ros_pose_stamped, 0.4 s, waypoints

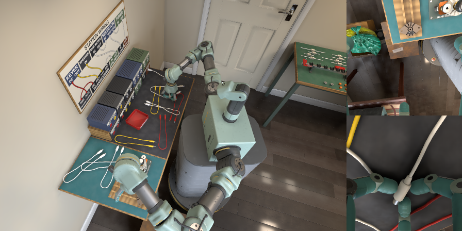R 263 -444 1, 0 1 -100, -100 2 0, 20, tips 0 -18 131, 14 9 131, -16 10 132. L 458 281 310, 0 0 -100, 0 -100 0, 142, tips 0 82 147, 71 -41 147, -71 -41 147. Base. Camera 359 513 1190, -8 -56 -83, -100 6 5
right_pose: {position: {x: 0.2627, y: -0.4444, z: 0.0012}, orientation: {x: -0.701, y: 0.713, z: 0.001, w: 0.003}}
right_gripper: {position: 0.0200}
right_thumb: {thumb_x: 0.0000, thumb_y: -0.0184, thumb_z: 0.1315}
right_index: {index_x: 0.0144, index_y: 0.0089, index_z: 0.1313}
right_middle: {middle_x: -0.0159, middle_y: 0.0098, middle_z: 0.1323}
left_pose: {position: {x: 0.4576, y: 0.2808, z: 0.3104}, orientation: {x: 1.000, y: 0.000, z: -0.001, w: 0.000}}
left_gripper: {position: 0.1421}
left_thumb: {thumb_x: 0.0000, thumb_y: 0.0820, thumb_z: 0.1466}
left_index: {index_x: 0.0711, index_y: -0.0410, index_z: 0.1465}
left_middle: {middle_x: -0.0711, middle_y: -0.0410, middle_z: 0.1465}
base: {forward: 0.0000, left: 0.0000, turn_left: 0.000}

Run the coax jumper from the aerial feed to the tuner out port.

right_pose: {position: {x: 0.2628, y: -0.4625, z: 0.0964}, orientation: {x: -0.704, y: 0.711, z: 0.000, w: -0.001}}
right_gripper: {position: 0.0254}
right_thumb: {thumb_x: 0.0000, thumb_y: -0.0205, thumb_z: 0.1328}
right_index: {index_x: 0.0180, index_y: 0.0103, index_z: 0.1331}
right_middle: {middle_x: -0.0181, middle_y: 0.0097, middle_z: 0.1327}
left_pose: {position: {x: 0.4578, y: 0.2806, z: 0.3104}, orientation: {x: 1.000, y: 0.001, z: -0.001, w: 0.000}}
base: {forward: 0.0002, left: -0.0001, turn_left: 0.000}
